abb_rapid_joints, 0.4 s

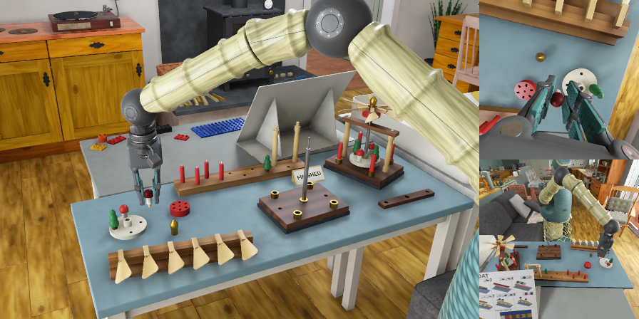R joints 127 -1 15 70 -14 -59 -122, 917 -83 102, 0 -1 -100, 65 76 0, 22. Torso joints 476. Base. Camera 126 570 705, 55 -71 -45, -79 -62 1
MoveAbsJ [127.4,-1.1,15.4,70.1,-14.1,-58.8,-122.0], vmax, fine, tool0;
g_MoveTo 22.2;
Set_torso [475.6];
Set_base [0.0,0.0,0.0];

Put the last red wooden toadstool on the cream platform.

MoveAbsJ [124.3,-3.9,19.0,67.8,-16.1,-58.6,-127.0], vmax, fine, tool0;
g_MoveTo 0.0;
